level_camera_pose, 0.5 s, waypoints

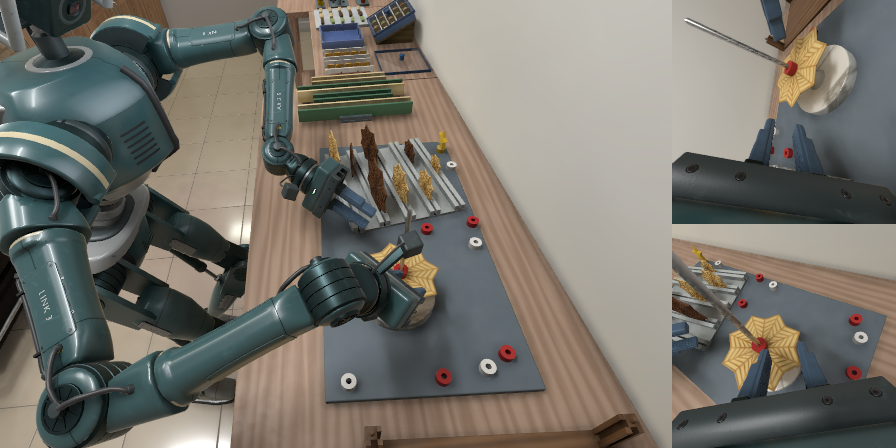R 94 497 327, 54 69 49, 67 0 -74, 35. L 38 515 497, 80 35 -48, -39 92 3, 25. Base. Camera 635, -3 73 68, 100 4 0
R523624332554569549567500426035 L510629374580535452461592503025 B500500500

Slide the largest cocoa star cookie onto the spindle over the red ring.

R540632318569569520528499404035 L513621386566569469428569500025
